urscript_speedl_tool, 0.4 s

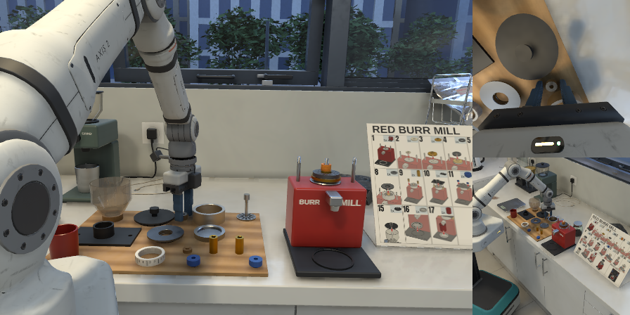R -132 333 845, 0 100 1, 41 -1 91, 34. Base. Camera 1158, 0 21 98, 100 -2 0

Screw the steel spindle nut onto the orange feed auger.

speedl(in_tool([0.000, 0.000, 0.001, 0.00, 0.00, 0.01]), a=5)
rq_move(227)
set_base([0.000, 0.000, 0.000])
